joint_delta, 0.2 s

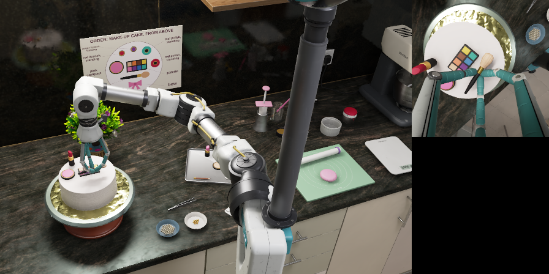R joints 78 69 -61 80 -97 106 69, 518 -471 1204, 0 0 -100, -50 86 0, 7, tips 0 -15 200, 6 4 200, -6 4 200. Torso joints 533. Base. Camera 244 844 2395, -7 -78 -62, -100 5 5

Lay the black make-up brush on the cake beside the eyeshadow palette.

R497481499490488495592493t500506499i495496498m505496498 B500500500
